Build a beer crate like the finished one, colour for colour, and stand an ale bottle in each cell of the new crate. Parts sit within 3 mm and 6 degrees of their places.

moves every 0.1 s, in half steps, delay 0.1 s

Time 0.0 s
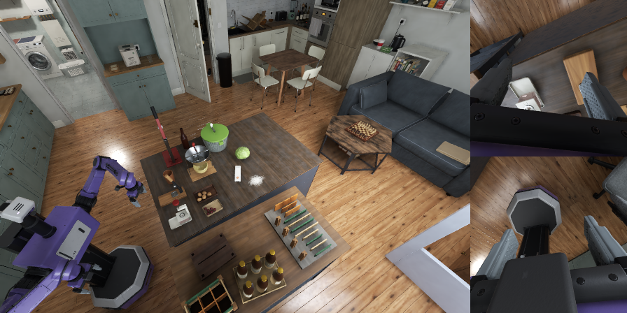C547 R307787307500600500494500400094e254744243 L340772417500600500506500600094e273735464

hold
R500496500 L500496500
R500488500e500488500 L500488500e500488500
R500476500e500476500 L500476500e500476500
R500464500e500462500 L500464500e500462500
R500454500e500456500 L498454499e500456500
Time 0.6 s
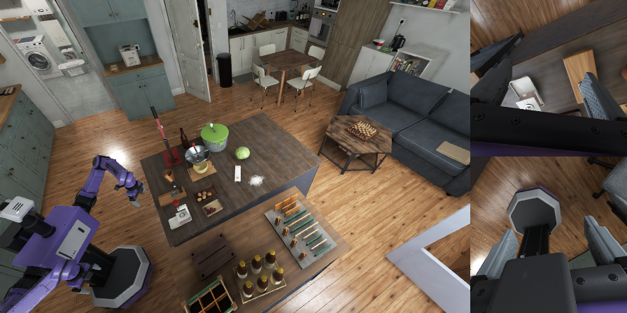C547 R307784307500600500494500400094e254742243 L340769417500600500506500600094e273733464

R500442500e499448502 L498442499e499448497
R500440500e498446503 L500440500e498446496
R500444500e499448502 L500444500e499448497
R498452499e500452500 L500450500e500452500
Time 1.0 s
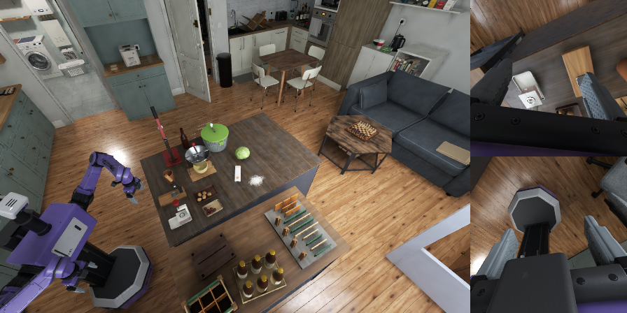C547 R308774307500600500494500400094e253732244 L340759417500600500506500600094e273724463

R500452500e500452500 L500452500e500452500
R500456500e500454500 L500456500e499454502
R499454502e500454500 L500454500e500454500
R497456501e500454500 L500456500e499454502
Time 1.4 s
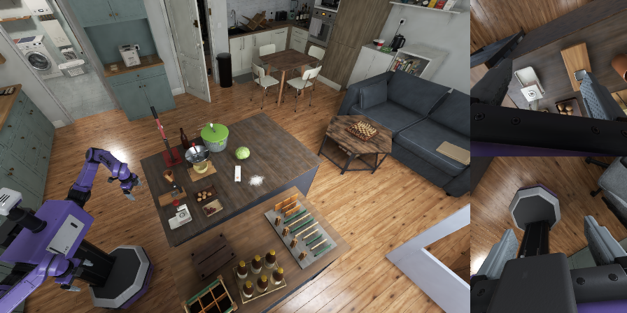C547 R307765307500600500494500400094e253723244 L340750417500600500506500600094e273715463

R500454500e500452500 L500454500e500452500
R500452500e500452500 L500452500e500452500
R500452500e500452500 L500452500e500452500
R500454500e500454500 L500454500e499454502
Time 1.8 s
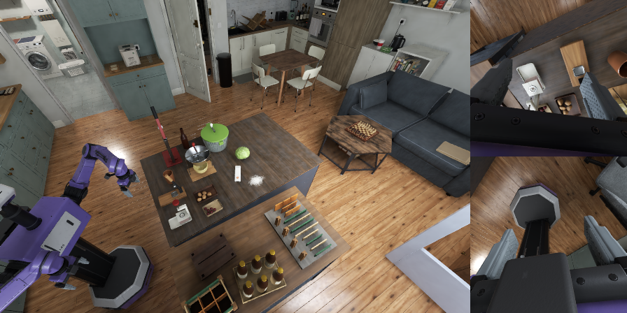C547 R307756307500600500494500400094e253714244 L340741417500600500506500600094e273706463

R500454500e500454500 L499454502e500454500
R500456500e501456498 L499456502e499456502
R500454500e500454500 L500454500e500454500
R500454500e500454500 L500454500e502454501
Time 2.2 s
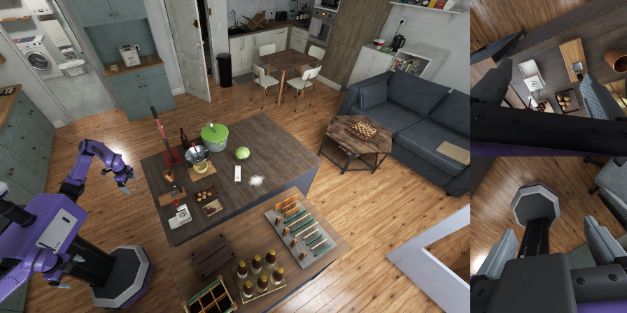C547 R307748307500600500494500400094e253706244 L340733417500600500506500600094e273697463

R500456500e501454498 L500456500e502454501
R500464500e502458497 L500464500e501458506
R500476500e502470497 L500476500e501470506
R500488500
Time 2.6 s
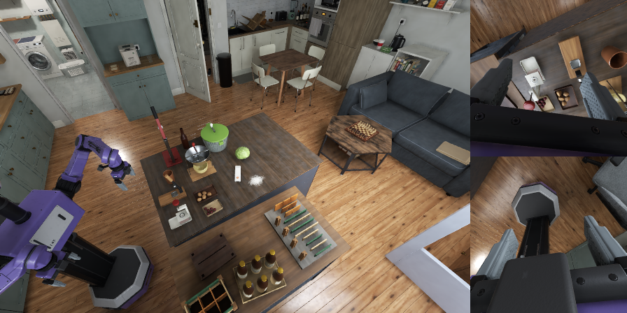C547 R307740307500600500494500400094e254697243 L340724417500600500506500600094e273689464

L500496500
hold
hold
hold
R509492496498502492500 L496502495501498491500
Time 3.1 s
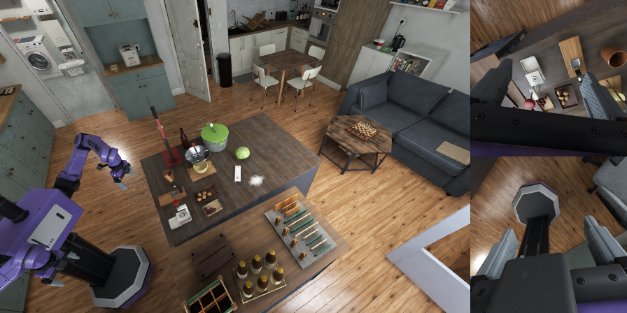C547 R307738307500600500494500400094e254695243 L340723417500600500506500600094e273687464

R523486493497504482500 L494504491500496481500
R535480489496508469500 L490506486500494469500
R544474487496510462500 L486506481500492462500
R547470485495510459500 L484508480500490460500e470522540
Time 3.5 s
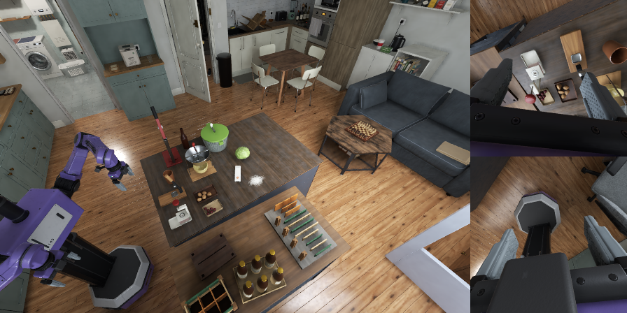C547 R311736306510599499492500400094e253695243 L339724415510599500504499600094e270688467

R550468484493510458500 L485508479499490457500e479532541
R551468483493510458500 L487508480499490457500e487536539
R552470485493510458500 L487506480500490460500e491534532
R544472487495508464500 L488506485500492467500e492526523
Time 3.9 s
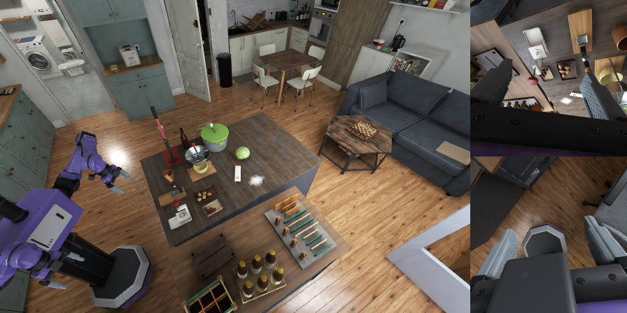C547 R320731303536593493485499401094e250696241 L336726411537593502497499600094e265693475

R532478490497506472500 L489504488500494474500e492518516
R519486493499504483500 L494502491499498483500
R507496497500502493500
hold
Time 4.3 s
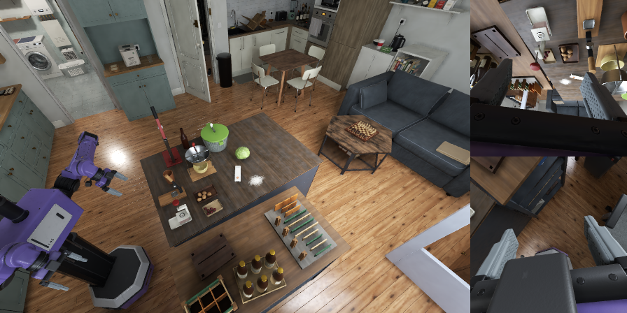C547 R327726301553584489480500402094e250697240 L334726409554584504493500600094e264697478

R500500500
hold
hold
B500500503
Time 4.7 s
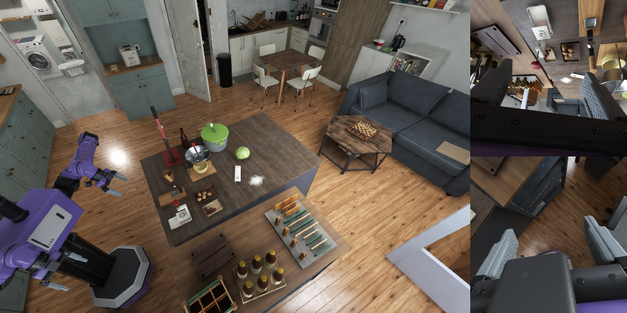C547 R327726301553584489480500402094e249697240 L334727409554584503493500600094e264697479

B500500507
B500500513
B500500519
B500500525
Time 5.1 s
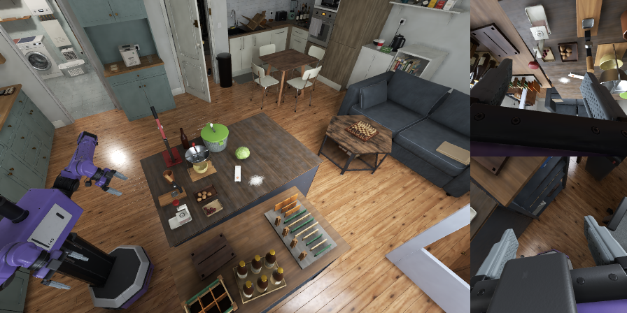C547 R328726302554584490482500402094e252697241 L333727411554584505491500600094e262697479

R501500503 L498498503500498500500 B500500529
B500500534
B500500539
B500500544
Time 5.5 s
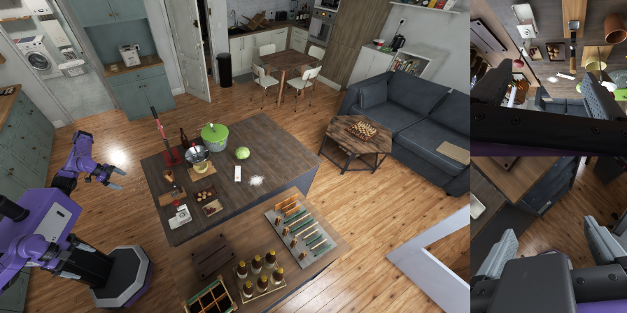C547 R333726312554584495490500401094e262697244 L329726421554584510482500598094e252697483

B500500549
B500500553
R501498503 B500500557
L499500502 B500500561
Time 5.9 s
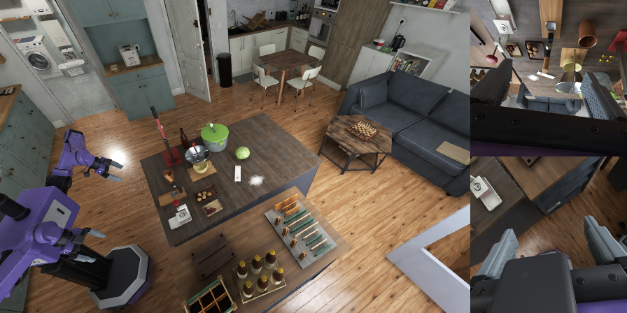C547 R339726329554584502504500400094e278697252 L319726436552584517468500595094e234697486

B500500565
B500500569
B500500572
B500500575
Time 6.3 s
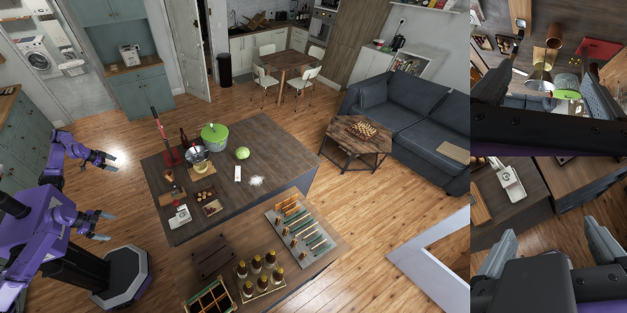C547 R343726353553584513523500403094e298697266 L303726454547584527451500587094e210697487

B500500578
B500500580
B500500582
L497500501 B500500584
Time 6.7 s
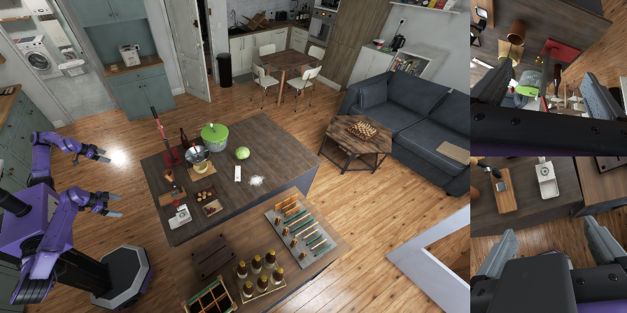C547 R342726382549584524545500411094e318697287 L280726472540584537432500574094e182697483

B500500586
R497500501 B500500587
B500500588
B500500588
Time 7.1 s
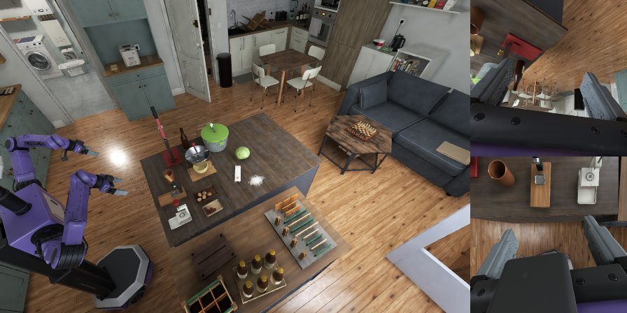C547 R333726413541584536566500425094e333697315 L250726484530584546416500554094e152697470

B500500589
B500500588
B500500588
B500500587
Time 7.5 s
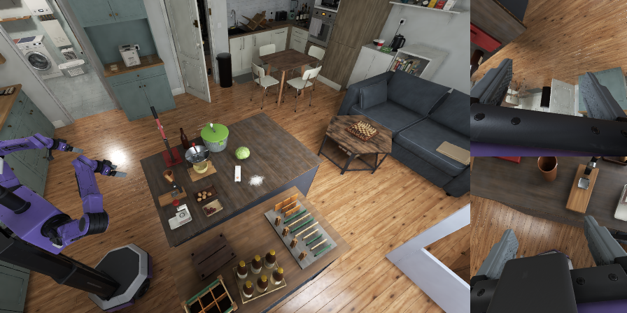C547 R315726441530584545583500444094e342697347 L217726488517584552405500530094e126697449

B500500586
B500500584
B500500582
B500500580
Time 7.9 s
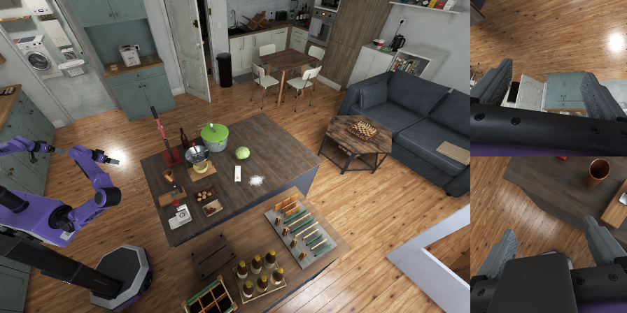C547 R292726464518584551594500467094e342697379 L185726484503584554400500505094e107697423

B500500578
B500500575
B500500571
R503500499 B500500568
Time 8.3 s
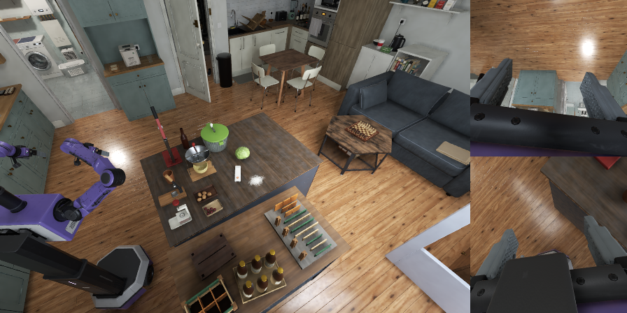C547 R266726478505584554599500490094e334697407 L158726474491584554402500482094e096697396

L502500501 B500500564
B500500561
B500500556
B500500552
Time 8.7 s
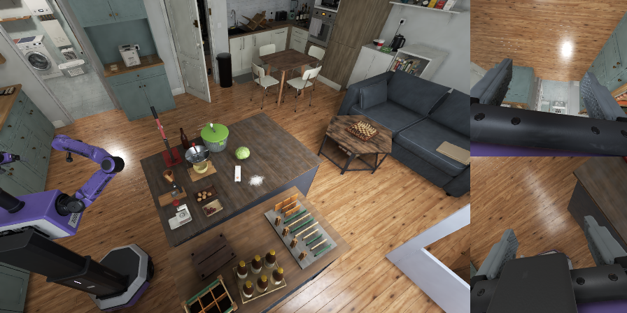C547 R243726486495584554600500509094e324697429 L137727460480584551407500463094e092697373

B500500548
B500500543
L503498499 B500500538
B500500533
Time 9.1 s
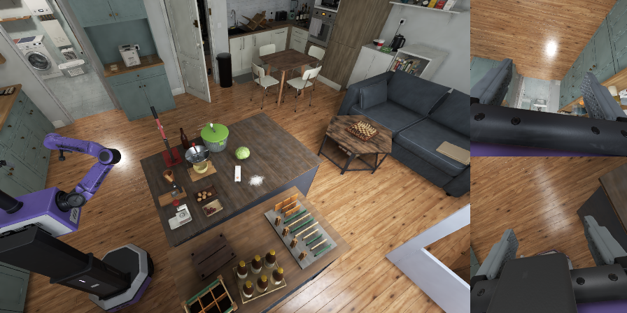C547 R225726488487584553597500524094e313697444 L124727448473584547413500450094e091697354

B500500528
R503500499 L502500501 B500500523
B500500518
L501500503 B500500512
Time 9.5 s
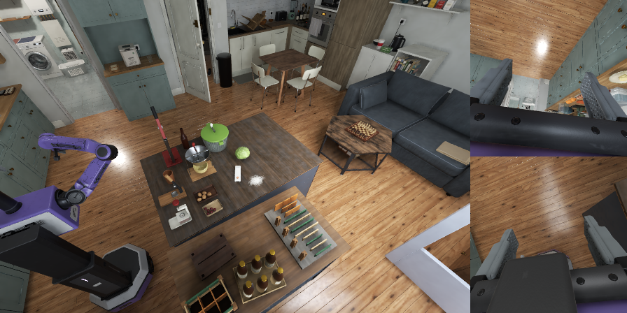C547 R214726488483584552595500532094e306697451 L117726439469584545418500443094e093697344

R502500501 B500500506
L502500501
hold
hold
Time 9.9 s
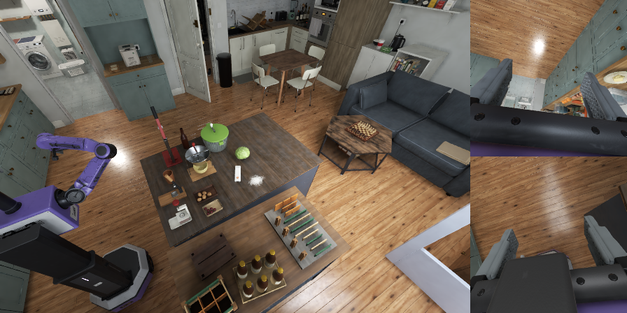C547 R211726488481584551594500534094e304697454 L115726437468584544419500441094e093696341

hold
hold
B502500500
B507500500
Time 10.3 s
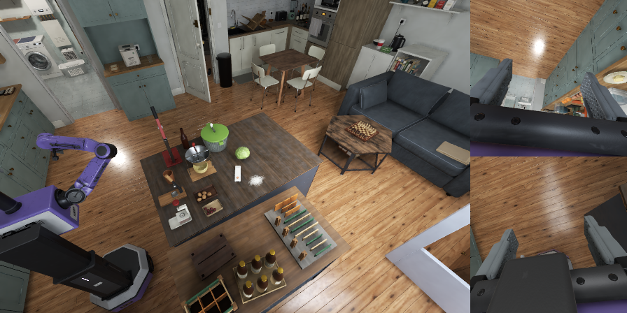C547 R211726488481584551594500534094e304697454 L116726437468584544419500441094e093696341

B515500500
B524500500
B533500500
B541500500
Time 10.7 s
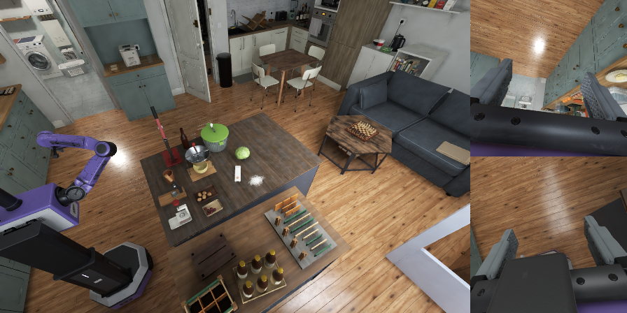C547 R208726494481584551594500534094e301697459 L113726443468584544419500441094e091696346

B548500500
B554500500
B559500500
B564500500
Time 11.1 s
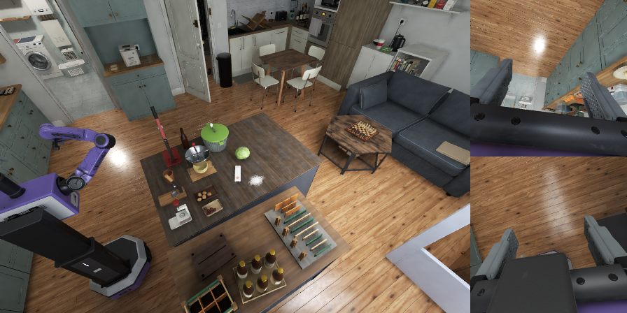C547 R198726513481584551594500534094e292697476 L102726462468584544419500441094e081696363

B568500500
B570500500
B571500500
B572500500
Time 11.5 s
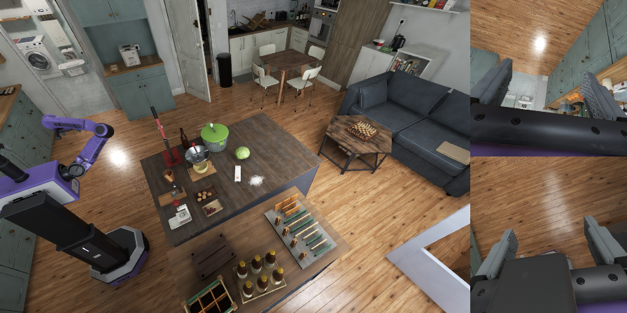C547 R184726539481584551594500534094e278697501 L088726488468584544419500441094e068696389

B571500500
B569500500
B566500500
B562500500
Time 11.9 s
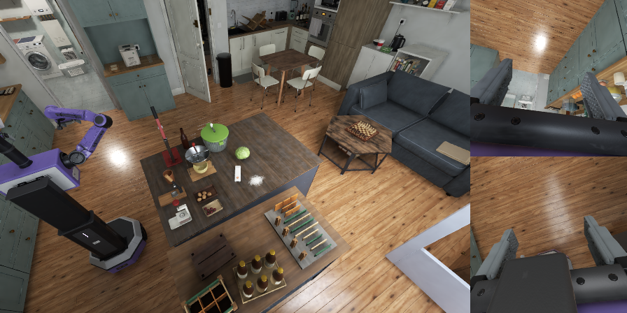C547 R170727566481584551594500534094e264697528 L074727515468584544419500441094e054696415

B556500500
B550500500
B543500500
B536500500
